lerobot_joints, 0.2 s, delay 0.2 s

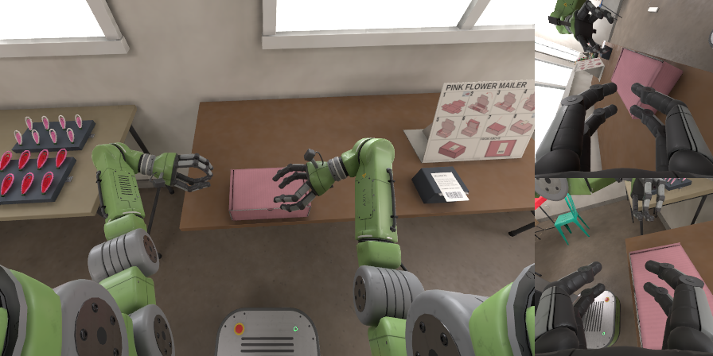R joints 8 -28 87 43 115 -140 69, 443 -38 948, -10 85 -51, 98 1 -18, 60, tips 18 -38 146, 18 38 146, -18 38 147, -18 -38 146. L joints 27 2 61 31 132 -153 -11, 514 182 927, 3 -93 -37, -38 33 -87, 19, tips 19 17 146, 18 -18 146, -18 -17 146, -18 17 146. Torso joints 666. Base. Head 0 55. Camera 104 1 1502, 57 0 -82, 0 -100 0
{"right_j1.pos": 8.2, "right_j2.pos": -27.7, "right_j3.pos": 86.6, "right_j4.pos": 43.4, "right_j5.pos": 115.1, "right_j6.pos": -139.6, "right_j7.pos": 69.0, "right_grip.pos": 48, "right_thumb_x.pos": 18.4, "right_thumb_y.pos": -38.2, "right_thumb_z.pos": 146.2, "right_index_x.pos": 18.4, "right_index_y.pos": 37.8, "right_index_z.pos": 146.0, "right_middle_x.pos": -18.4, "right_middle_y.pos": 38.1, "right_middle_z.pos": 146.6, "right_ring_x.pos": -18.4, "right_ring_y.pos": -37.8, "right_ring_z.pos": 146.4, "left_j1.pos": 27.1, "left_j2.pos": 1.8, "left_j3.pos": 60.7, "left_j4.pos": 30.8, "left_j5.pos": 132.1, "left_j6.pos": -152.9, "left_j7.pos": -10.8, "left_grip.pos": 15, "left_thumb_x.pos": 18.9, "left_thumb_y.pos": 17.4, "left_thumb_z.pos": 146.1, "left_index_x.pos": 18.4, "left_index_y.pos": -17.5, "left_index_z.pos": 146.2, "left_middle_x.pos": -18.4, "left_middle_y.pos": -17.4, "left_middle_z.pos": 146.1, "left_ring_x.pos": -18.4, "left_ring_y.pos": 17.4, "left_ring_z.pos": 146.4, "t1.pos": 665.9, "forward.pos": 0.0, "left.pos": 0.0, "turn_left.pos": 0.0, "pan.pos": -0.1, "tilt.pos": 55.0}

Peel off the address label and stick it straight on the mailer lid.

{"right_j1.pos": 22.7, "right_j2.pos": -30.9, "right_j3.pos": 88.1, "right_j4.pos": 51.2, "right_j5.pos": 111.5, "right_j6.pos": -145.8, "right_j7.pos": 59.0, "right_grip.pos": 36, "right_thumb_x.pos": 18.4, "right_thumb_y.pos": -28.2, "right_thumb_z.pos": 146.1, "right_index_x.pos": 18.4, "right_index_y.pos": 24.6, "right_index_z.pos": 145.0, "right_middle_x.pos": -18.4, "right_middle_y.pos": 24.8, "right_middle_z.pos": 145.4, "right_ring_x.pos": -18.4, "right_ring_y.pos": -24.5, "right_ring_z.pos": 145.2, "left_j1.pos": 27.1, "left_j2.pos": 1.7, "left_j3.pos": 61.0, "left_j4.pos": 30.6, "left_j5.pos": 131.9, "left_j6.pos": -152.7, "left_j7.pos": -11.0, "left_grip.pos": 15, "left_thumb_x.pos": 18.8, "left_thumb_y.pos": 17.6, "left_thumb_z.pos": 146.1, "left_index_x.pos": 18.4, "left_index_y.pos": -17.2, "left_index_z.pos": 146.2, "left_middle_x.pos": -18.4, "left_middle_y.pos": -16.9, "left_middle_z.pos": 146.0, "left_ring_x.pos": -18.4, "left_ring_y.pos": 17.8, "left_ring_z.pos": 146.5, "t1.pos": 665.7, "forward.pos": 0.0, "left.pos": 0.0, "turn_left.pos": 0.0, "pan.pos": -0.1, "tilt.pos": 55.0}
